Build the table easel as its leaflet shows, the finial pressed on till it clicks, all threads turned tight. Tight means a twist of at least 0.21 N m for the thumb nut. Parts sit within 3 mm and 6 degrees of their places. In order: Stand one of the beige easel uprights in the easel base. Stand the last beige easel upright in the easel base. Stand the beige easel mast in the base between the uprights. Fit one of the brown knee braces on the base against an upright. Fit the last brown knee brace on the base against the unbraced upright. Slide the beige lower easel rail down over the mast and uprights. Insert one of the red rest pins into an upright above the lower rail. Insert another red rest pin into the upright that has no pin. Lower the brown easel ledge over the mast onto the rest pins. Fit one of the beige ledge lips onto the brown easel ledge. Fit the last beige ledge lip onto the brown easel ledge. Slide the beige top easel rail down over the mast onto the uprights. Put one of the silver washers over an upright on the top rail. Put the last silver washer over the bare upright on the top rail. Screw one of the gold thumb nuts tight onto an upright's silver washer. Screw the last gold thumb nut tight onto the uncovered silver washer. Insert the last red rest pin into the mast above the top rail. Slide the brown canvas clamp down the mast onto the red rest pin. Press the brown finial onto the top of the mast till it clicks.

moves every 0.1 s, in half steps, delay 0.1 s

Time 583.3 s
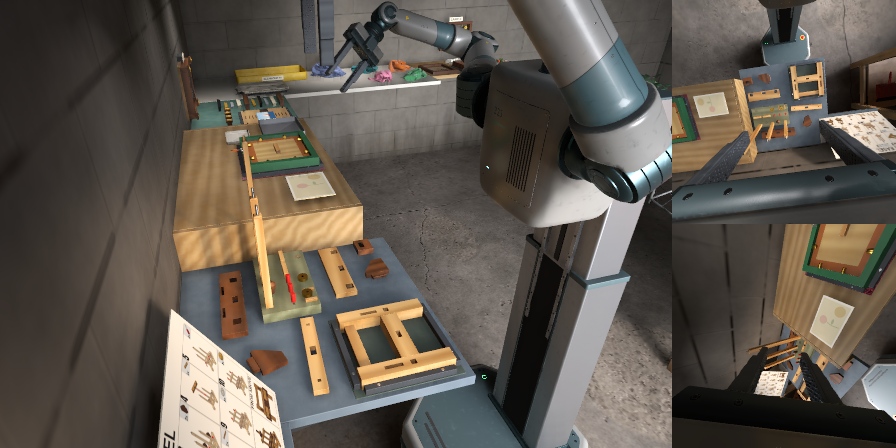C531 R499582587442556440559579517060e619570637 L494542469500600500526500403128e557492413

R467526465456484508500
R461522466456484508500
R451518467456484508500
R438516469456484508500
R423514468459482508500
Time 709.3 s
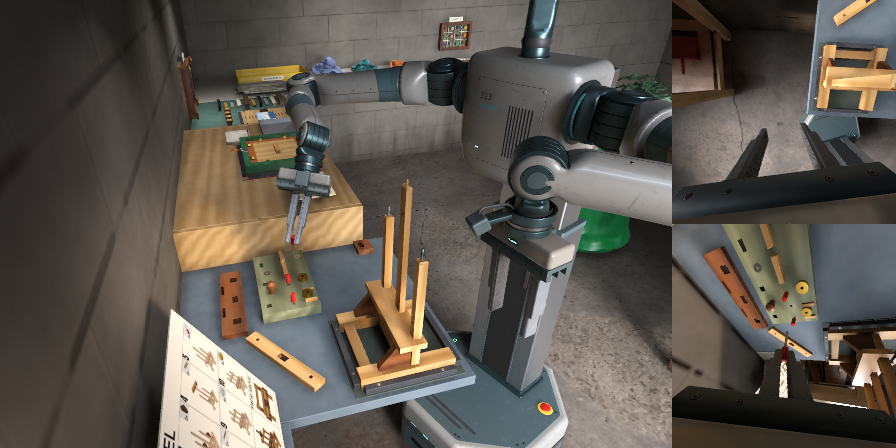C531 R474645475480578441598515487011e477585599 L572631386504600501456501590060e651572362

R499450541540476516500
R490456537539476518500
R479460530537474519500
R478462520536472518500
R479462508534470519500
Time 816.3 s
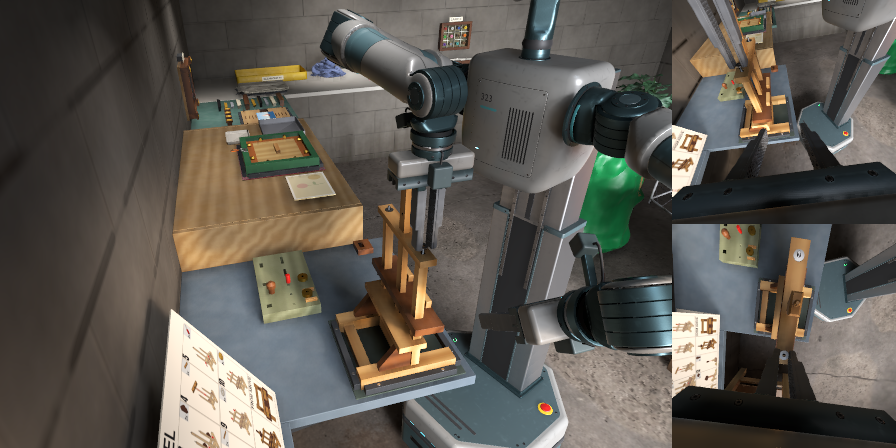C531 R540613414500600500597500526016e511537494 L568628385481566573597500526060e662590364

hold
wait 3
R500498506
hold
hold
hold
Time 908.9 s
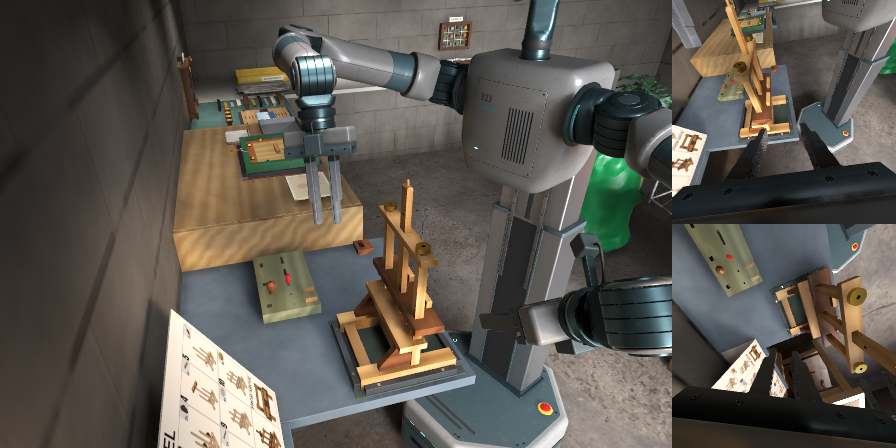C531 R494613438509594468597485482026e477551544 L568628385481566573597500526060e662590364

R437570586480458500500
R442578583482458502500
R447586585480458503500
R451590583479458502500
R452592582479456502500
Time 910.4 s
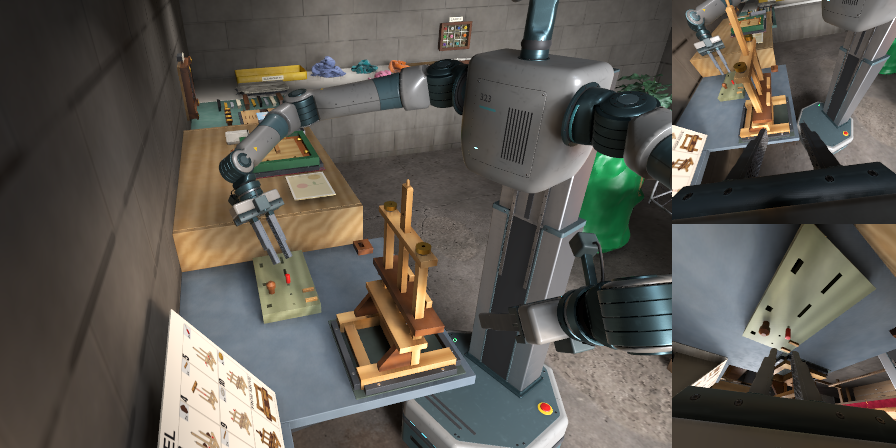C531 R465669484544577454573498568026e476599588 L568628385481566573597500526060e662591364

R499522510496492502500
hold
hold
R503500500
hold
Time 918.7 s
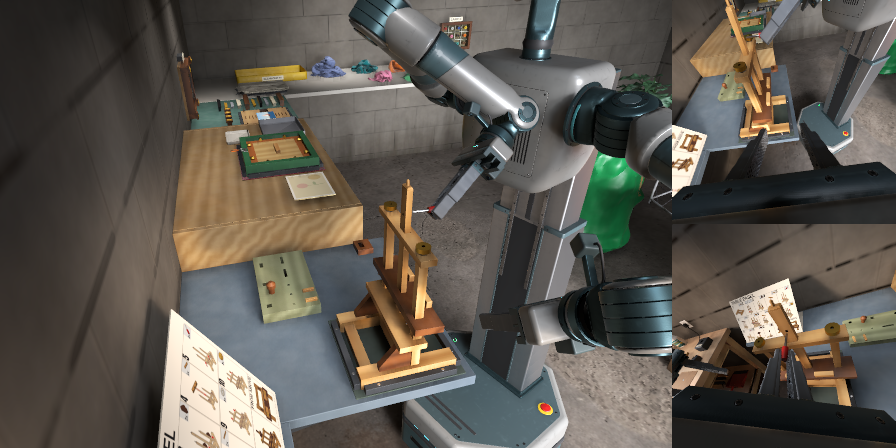C531 R548610437434556449478550584011e525525490 L568628385481566573597500526060e662590364

R489498500
R486498500
R486498500
R486496500
R486496500
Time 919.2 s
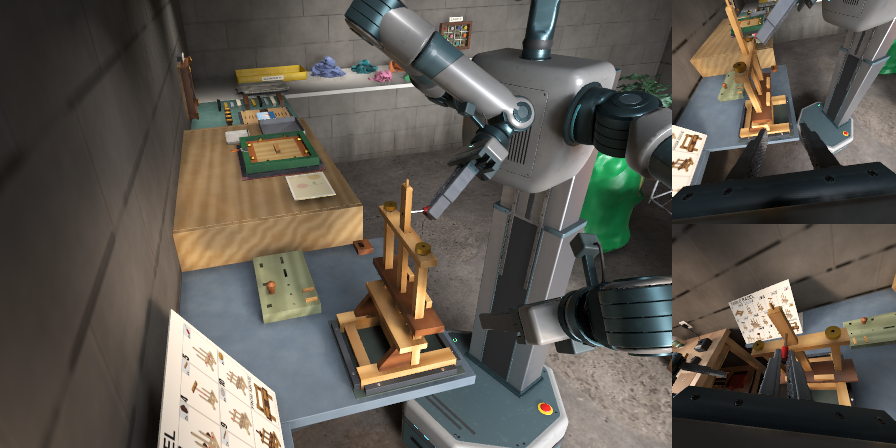C531 R545610436434556449478550584011e523525492 L568628385481566573597500526060e662590364

R486496500
R486498500
R486498500
R486498500
R486496500
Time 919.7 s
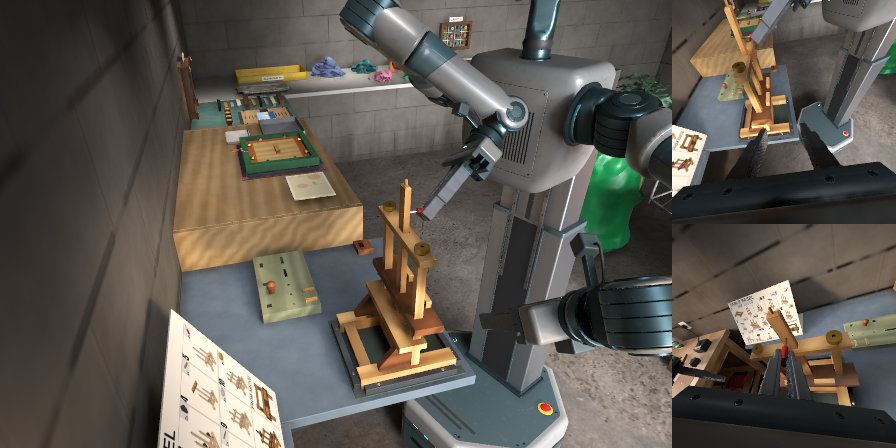C531 R542610436434556449478550584011e520525493 L568628385481566573597500526060e662590364

R486496500
R486496500
R484496499
R484498499
R489498500
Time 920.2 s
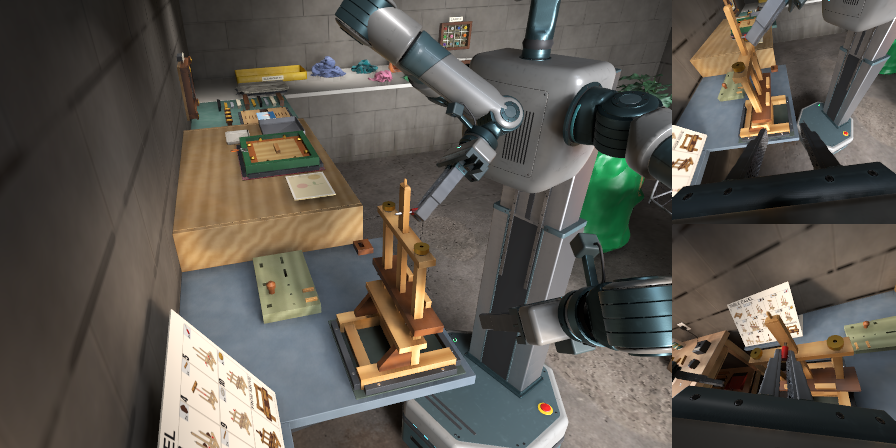C531 R539610435434556449478550584011e518525495 L568628385481566573597500526060e662590364

hold
hold
hold
hold
R500496503500500500511 L502498516496502496500
L505500530491506492500
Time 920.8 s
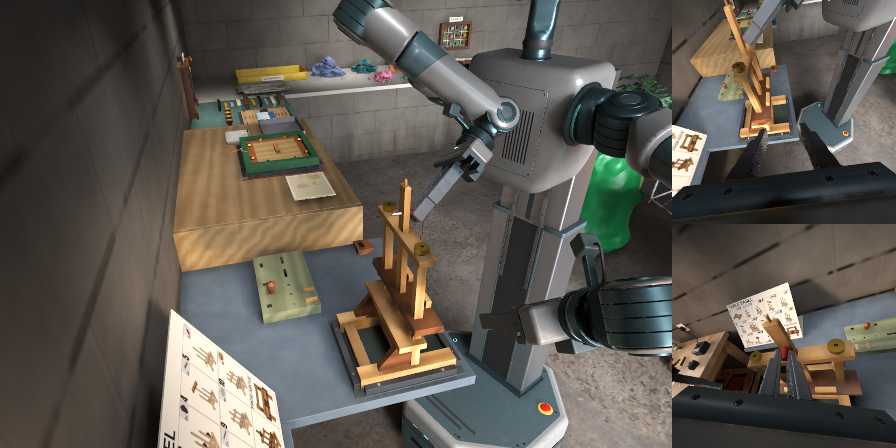C531 R538610434434556449478550584021e517525496 L568628385481566572597499526060e662590364

L510500556485510483500
R502498504 L516502576480514478500
R507492510 L522502590474516472500
R517484517 L528504596470516471500
R527464523501500496500 L533506601467514471500
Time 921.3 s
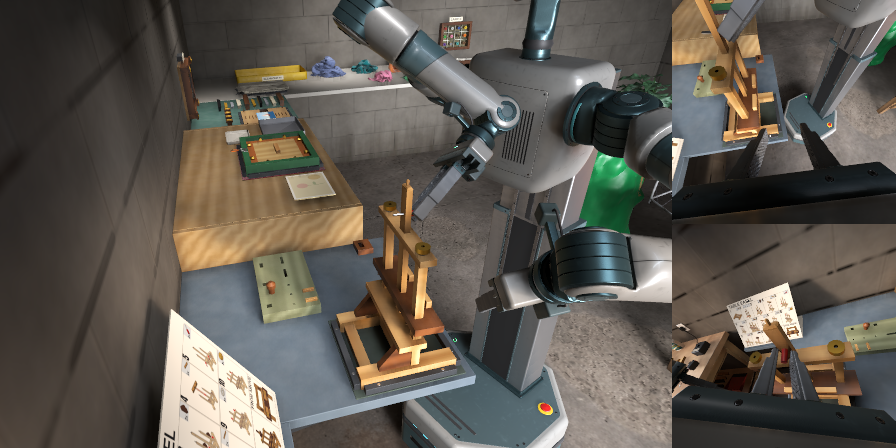C531 R539609435434556450478550584022e518524496 L571629400499578563598487518060e656588363

R530444529505500491500 L542510604465512470500
R522422538512500484500 L552512608470510468500e443486498
R507410545518500476500 L562516612475510465500e436488500
R483414564523500470500e432456623 L569518616482508464500
R467430584525500466500e415474641 L576520617489508462510
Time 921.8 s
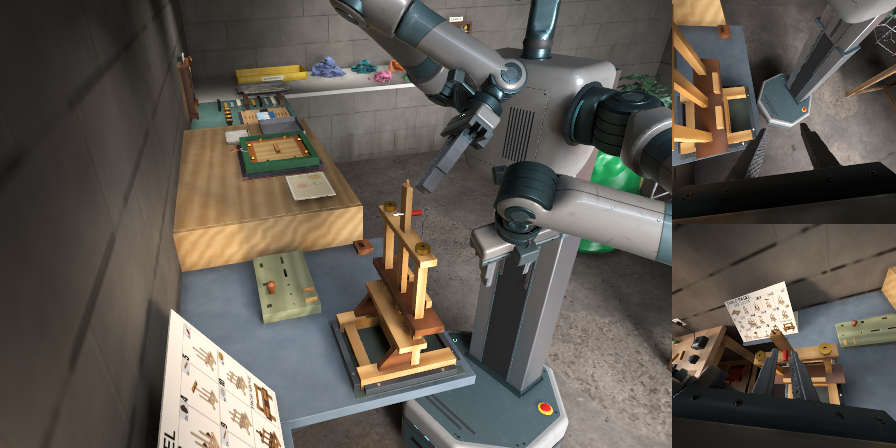C531 R542594443442568456484544588022e513515510 L582633422523587544593468515060e645585362

R451452603526500464500e406496648 L582520617498508459500
R445472616526500464500e403518651 L585522617506510459500
R440486623527500463500e407536652 L582524620513512460500
R441494626529500464500 L575528621520514464500
R439500627529500464500 L556536623525516474500
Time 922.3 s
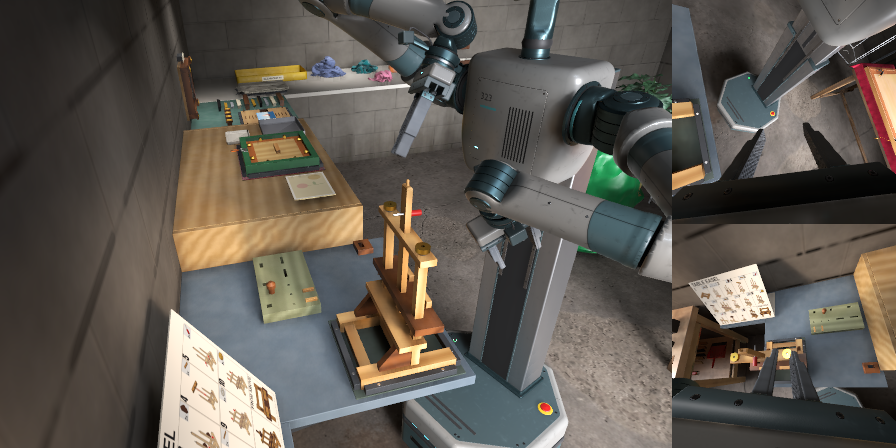C531 R529588468465589472494527596022e493517542 L600639449551573544581441505070e631591364

R438502629528500465500 L537546621527518487500
R439504630528500465500e448566641 L507558617526516502500
R439502630528500465500e462564635 L480566614524514518500
R442502627528500465500e473562624 L453570604520510531500
R446500617525502468500e481558609 L433570596515508539500
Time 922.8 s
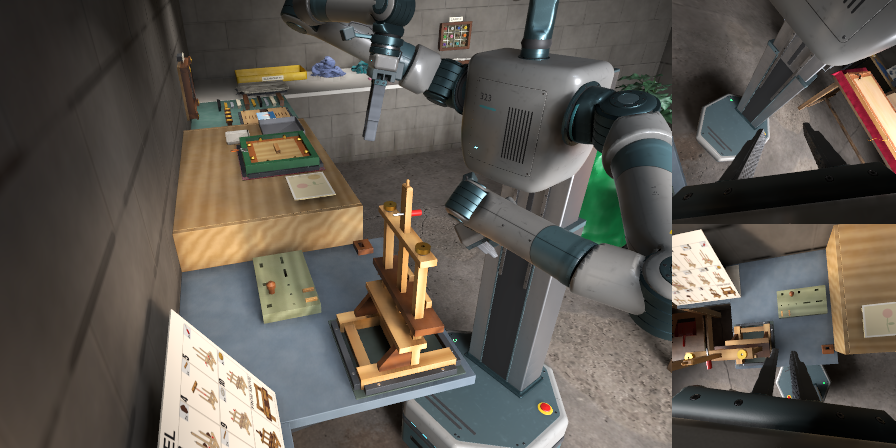C531 R517588492487599489497511599022e482530572 L599650470554568550582445487070e617608372

R457500594522502474500 L413566588509504545500
R469500567517500483500 L401560583507502548500
R484500537510500490500 L391554579505500547500
R495498517 L384546575502496544500e432530548
L381540575499492541500e429524551
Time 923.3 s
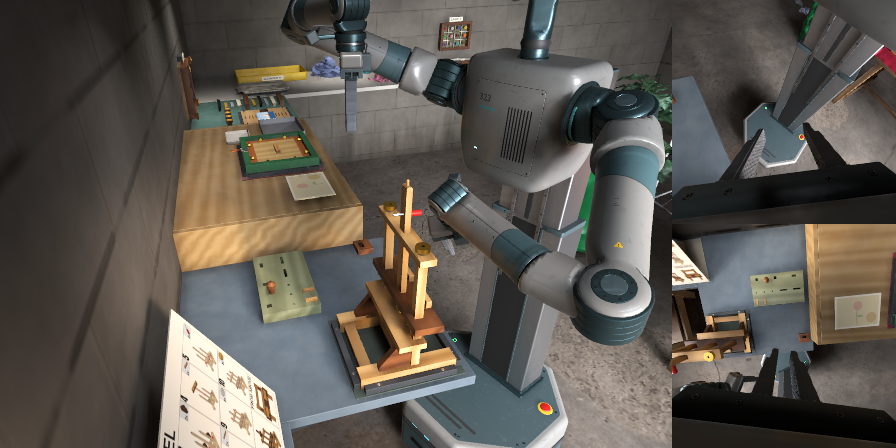C531 R510588506500600499499501600022e481537584 L578663488532579552595474483070e602618382

L379534575497490538500
L379528575495486531500
L379526575494484527500
L380526576491480521500
L384528578489478517500
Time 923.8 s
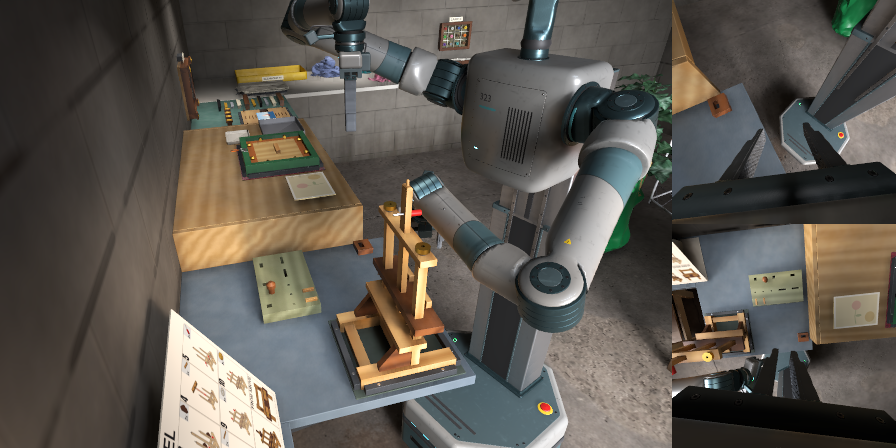C531 R510588506500600500499500600022e481537584 L553670504510585551599494492070e586623395

L387530580489474512500
L391532582487472507500
L394534582485468505500
L400538581484464502500
L412538571484466502500
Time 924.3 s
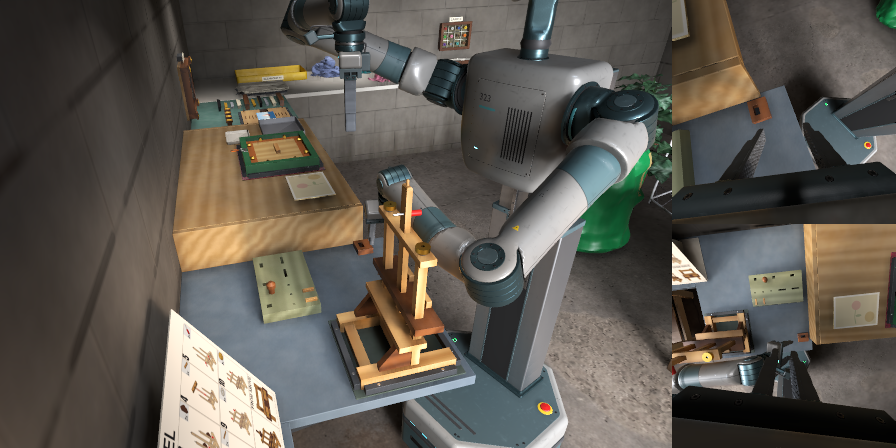C531 R510588506500600500499500600022e481537584 L530677521496590543599498512070e569625416

L429536560487470502500
L451528539490480502500
L472520520493488502500
L487510507
L496504502499496501500
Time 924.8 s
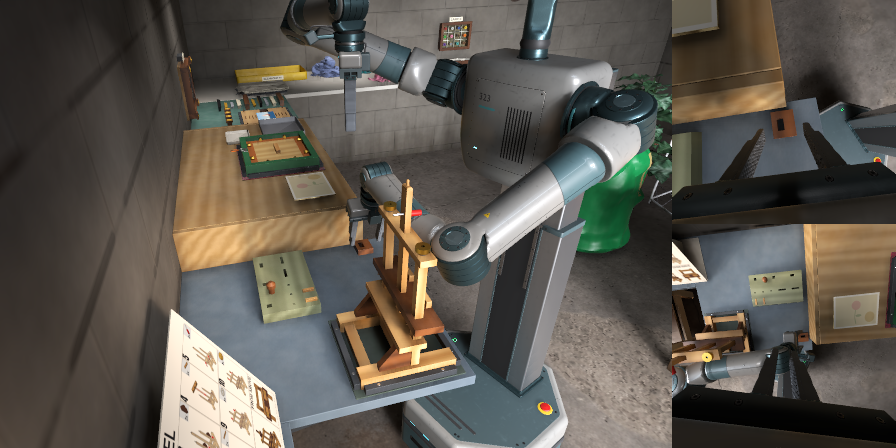C531 R510588506500600500499500600022e481537584 L520683530491593536597500525070e562627429

hold
hold
L503498500
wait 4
R506498497 L504498496
R506498494
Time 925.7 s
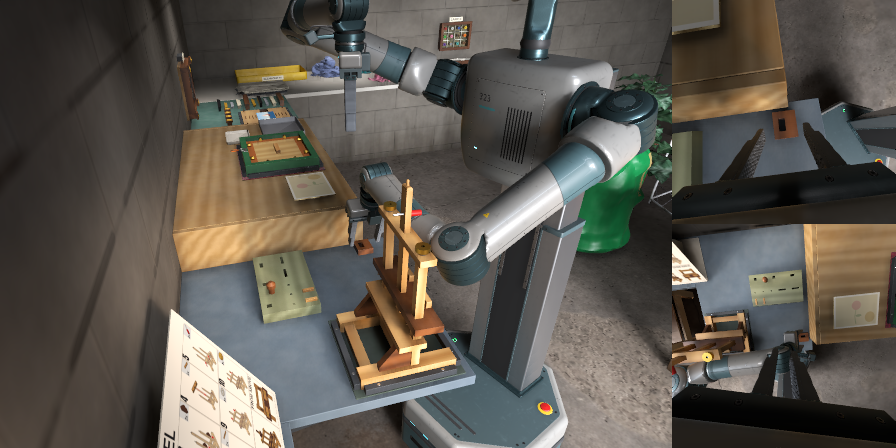C531 R510588506500600500499500600022e481537584 L519683530490593536597500526070e562627429

L504498496
hold
hold
hold
R497512494 L503504503
R486528489500498500500 L503508506
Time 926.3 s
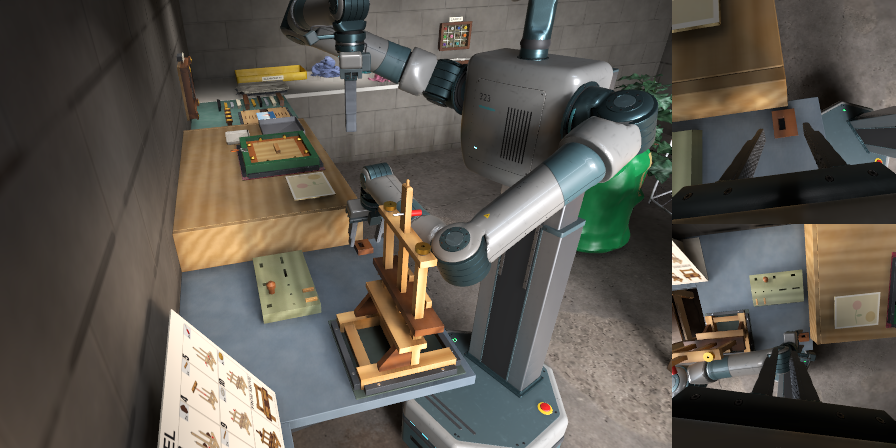C531 R510588505500600500499500600022e480537583 L520683530490593536597500526070e562627429

R468554478500494500500 L502518510
R453576471500492500500e480550486 L500526511500502500500
R443596464501492501500e477558481 L500530514
R437604462501492501517e477564478 L500530517
R434608459499490501500e480566478 L500526514
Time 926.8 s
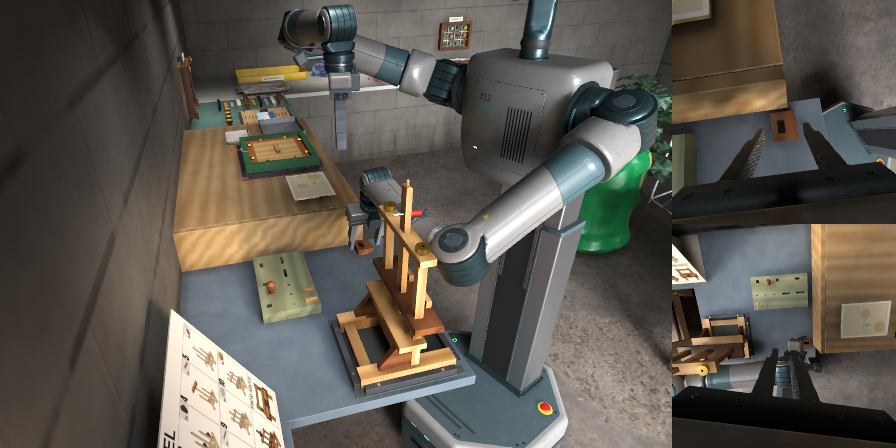C531 R501602500500600500495500600022e477547580 L519688532491593536597500525070e563629432

R433608460499490501500 L502518510500500500460
R431610459499490501500 L502510504501500501460
R431610459499490501500 L503504503501500501460
R433610458499490501500 L503502500500500500490
R431610459500490503500e489558468 L503502500500500500490
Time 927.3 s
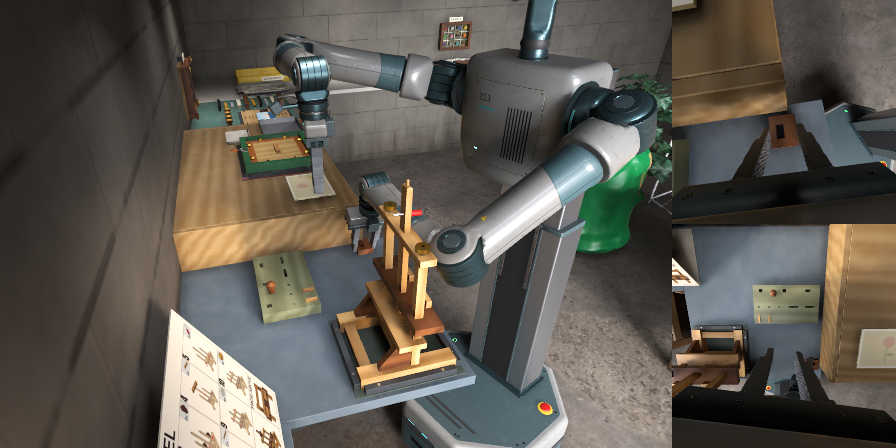C531 R487626492501600500487500599039e473561574 L519691534491593536597500525047e563631433

R431610459500490503500 L503502500500500500490
R431608459499490501500 L503500500
R431608459499490501500 L504490498
R431608459499490501500 L507478496501502501500
R431608459497490503500 L518458484503506503500
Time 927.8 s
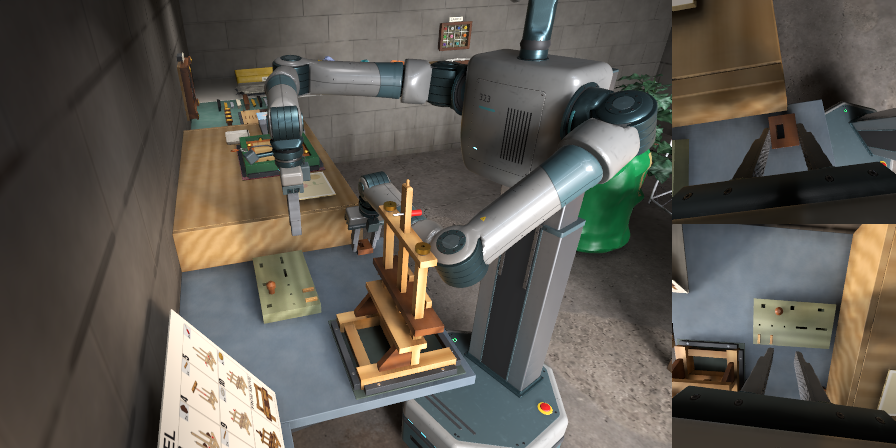C531 R472649483501600501480499598039e472574566 L519691534491593536597500525047e563631433

R433606458497492503500 L533442468504512504500
R441598463499492504500 L554436444507520504500
R453584469500494503500 L573436426509528505500
R470558479 L584436415510532507500
R484534488499498501500 L590434412510534507500
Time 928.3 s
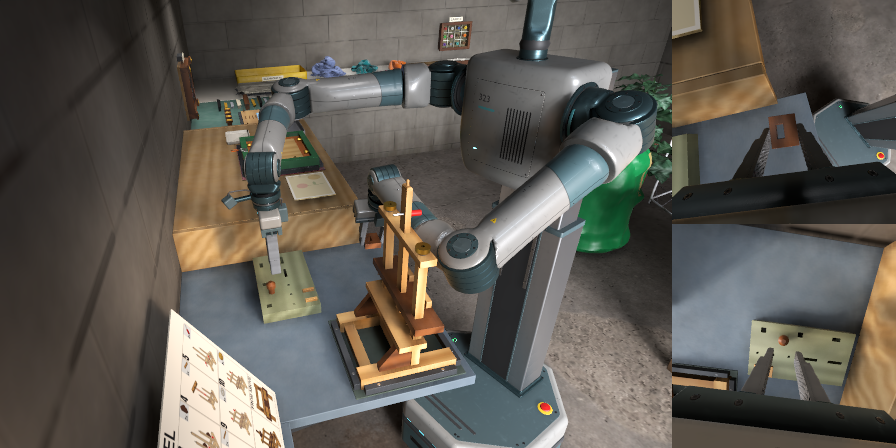C531 R458672475501600501474499597039e472585557 L530678522492590542599503511047e568626417

R494516494 L591432410509532505500
L591430410506532503500
L586424410504530501500e559438404
L580418411503530497500
L572408414503526491500
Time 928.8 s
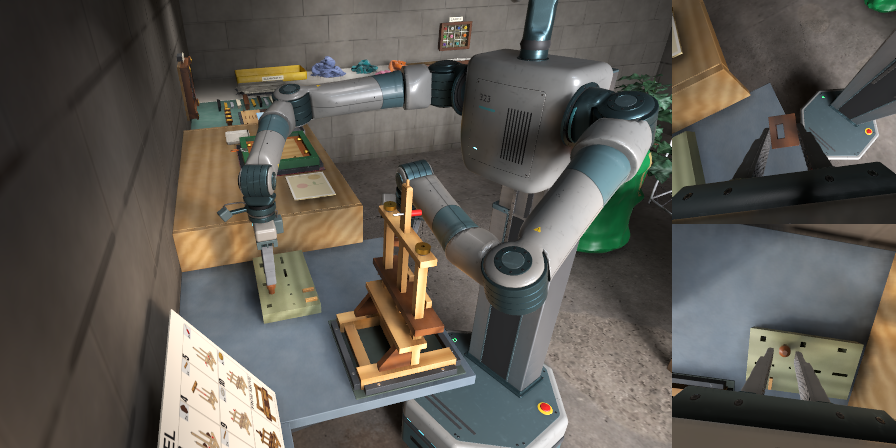C531 R457674475500600500474500597039e472586556 L546665505498588547599507491047e581615395

L562398418500524486500
L551388427500522483500
L541378434497520480500
L531370447498516479500
L524362454497512477500
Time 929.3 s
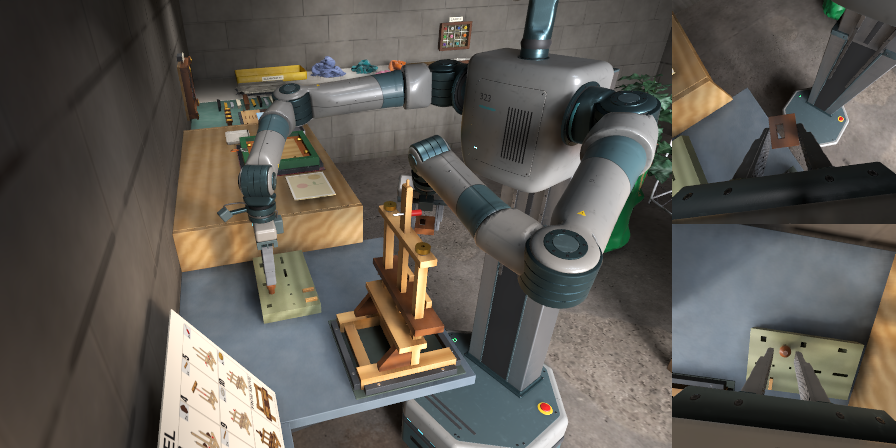C531 R457674474500600500474500597039e472586556 L557643489514588546597497475047e586598385

L520358464497508480500
L518356473495506482500e484398499
L517358480494502486500
L517358483491498489500
L515358484490492493500
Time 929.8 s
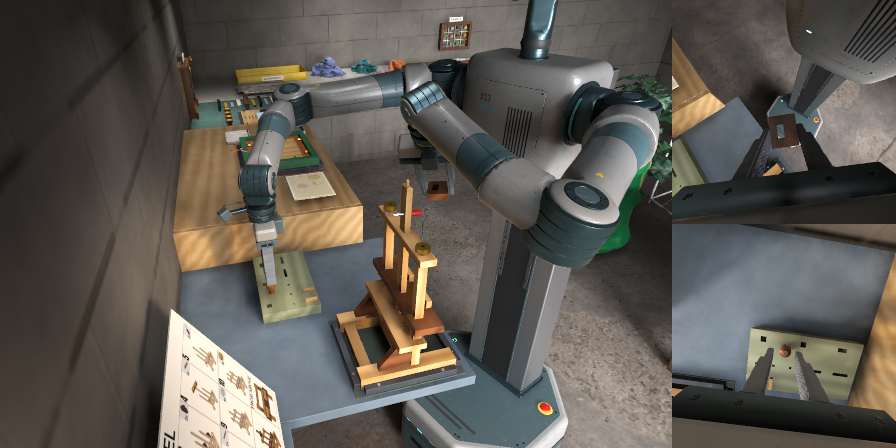C531 R457674474500600500474500597039e472586556 L561614482527587542595484472047e583576384

L512360484487486499500
L504368476486480506500e524386498
L491380466486474514500e541392492
L471400447489468520500e558414480
L452420429491466524500
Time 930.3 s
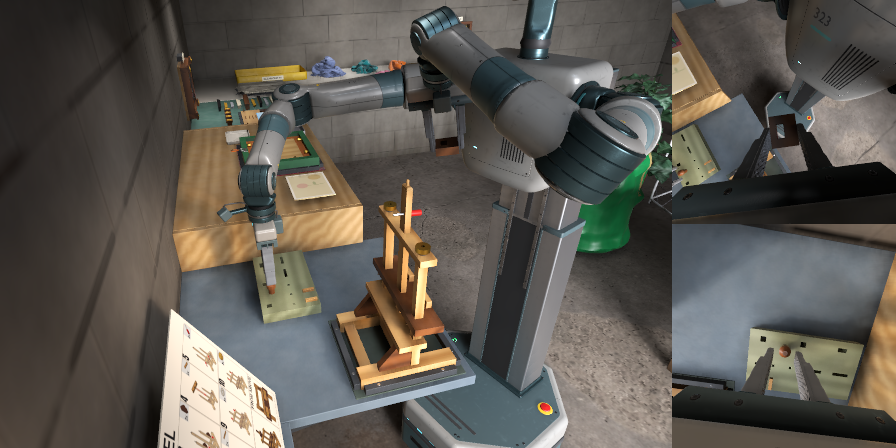C531 R457674475500600500474500597039e472586556 L561586477520591536598485486047e589553384

L436446408493468524500
L426466396496470521500
L424488386500472517500
L425504381500472511500
L434520381502472507500e545536468
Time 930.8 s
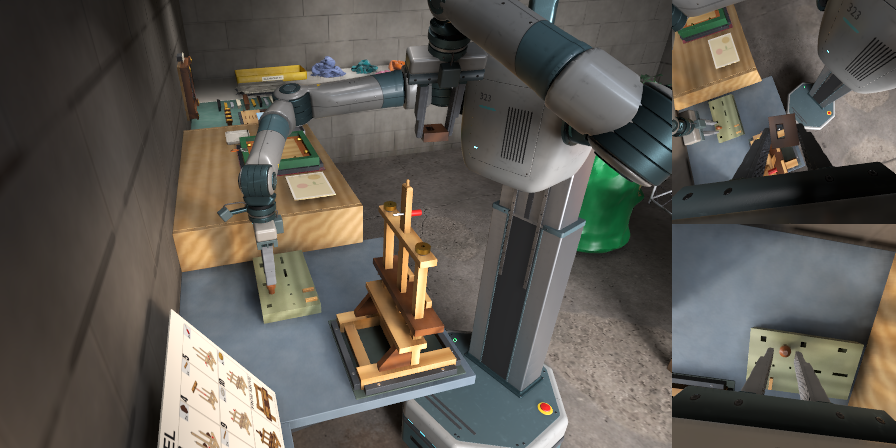C531 R457674474500600500474500597039e472586556 L547577457498593536600499508047e601552376

L444530385500474503500e540534472
L458538405500478500500
L472540428500484500500
L485534458500490500500
L494522480
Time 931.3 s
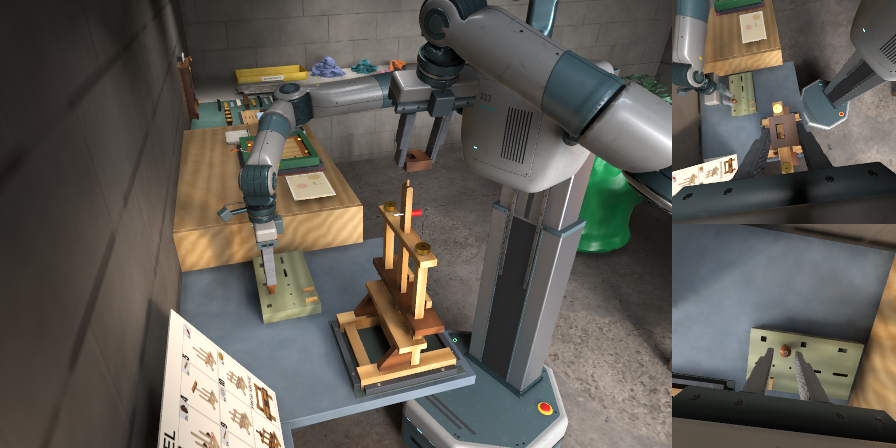C531 R457674474500600500474500597039e472586556 L536584436491593536597500524047e608559372

L500512494
hold
hold
hold
hold
hold
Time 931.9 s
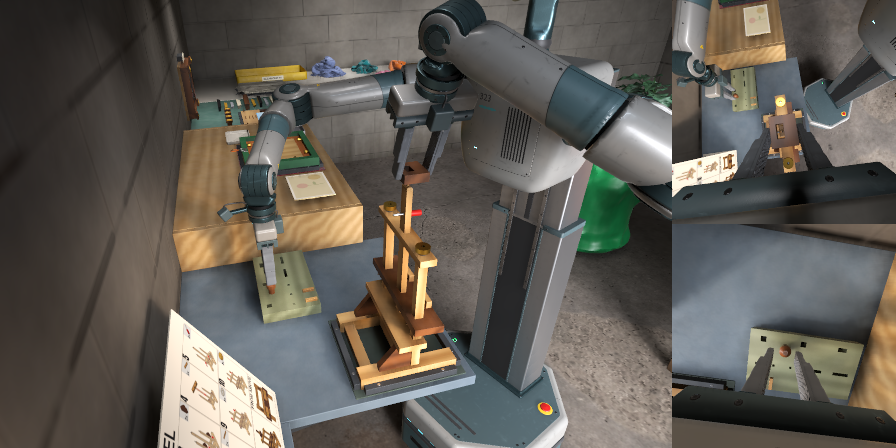C531 R457674474500600500474500597039e472586556 L536586435490593536597500525047e609560371

R500498503 L502498504
hold
L502498504
hold
hold
L503498503
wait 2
L504500501
L506502500
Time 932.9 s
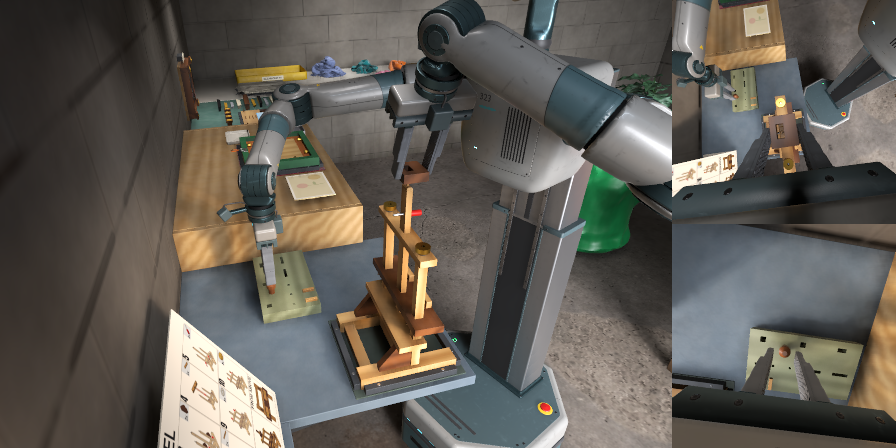C531 R457674475500600500474500597039e472586556 L536586435490593536597500525047e608560371

L504506498
L503510500
L503512500
L503514503
L503514503
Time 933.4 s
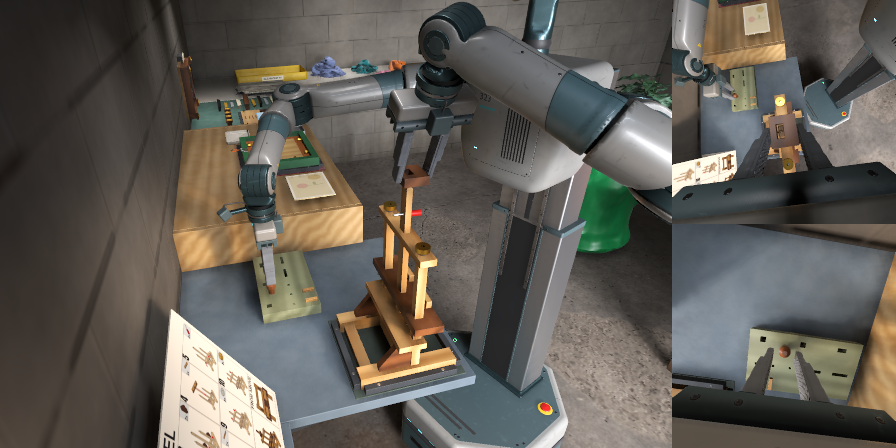C531 R457674475500600500474500597039e472586556 L536589435490593536597500525047e609561371

L503514503
L503512500
L503512500
L503512500
hold
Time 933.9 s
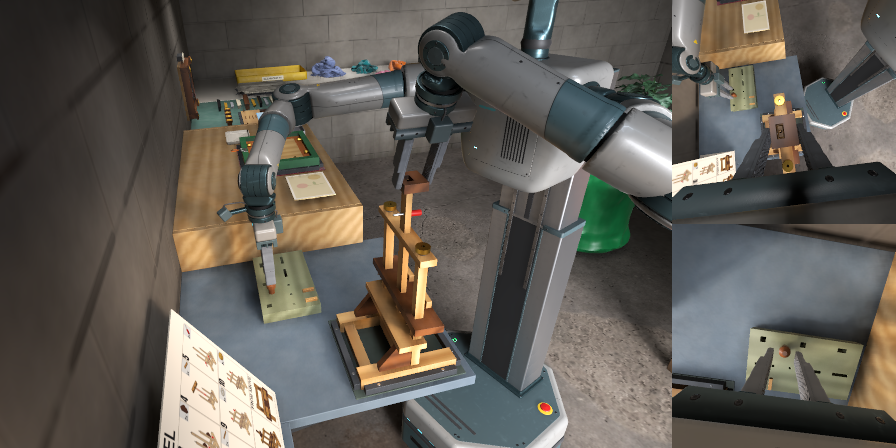C531 R457674475500600500474500597039e472586556 L536592435490593536597500525047e609563370

hold
hold
L503506503
L501516501
L501536501
L501552501
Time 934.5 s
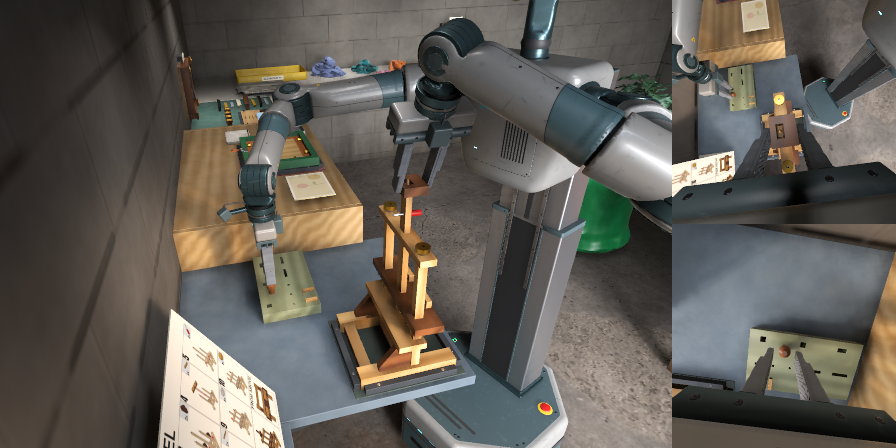C531 R457674475500600500474500597039e472586556 L536594435490593536597500525047e610565370

L503556503
L503550500
L503534503
R503498503 L501520501
hold
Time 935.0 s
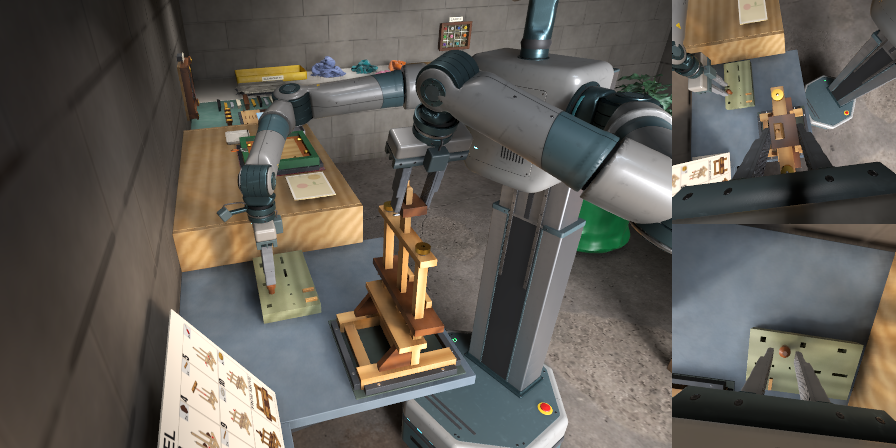C531 R457674475500600500474500597039e472586556 L536604435490593536597500525047e611571369

hold
hold
R501504501 L501500501501500499510
R501512501
R503524503
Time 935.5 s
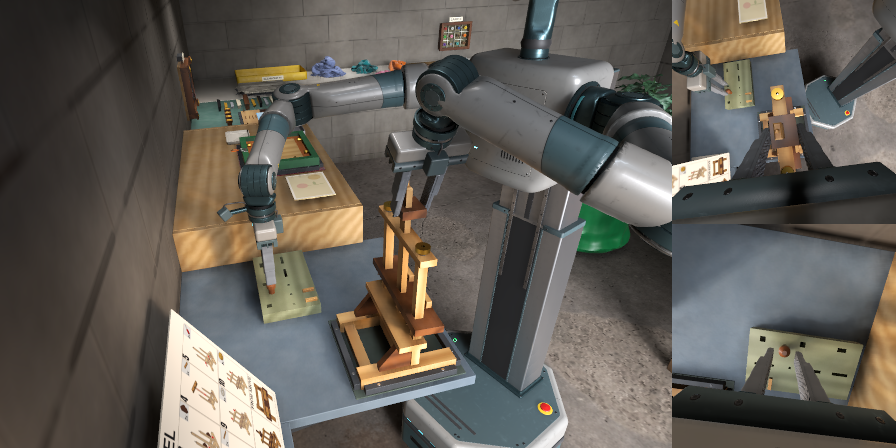C531 R457674475500600500474500597039e472587556 L536605435491593537597500525057e611571369

R502534504 L503496500
R502536504 L504488498
R503532503 L507474493
R503524503 L507452484
R501516501500500500462 L509434476e508462500
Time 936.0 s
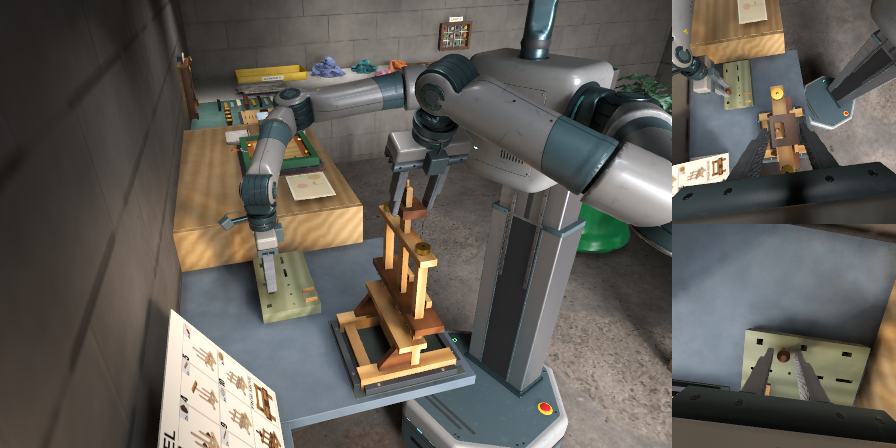C531 R457681475500600500474500597039e473591556 L536603434491593537597499525057e611570369

R501508501 L509422467499498501500
L508422460496498502500
L504438446490494499500
L497460428482488496500
L492484407473482494500
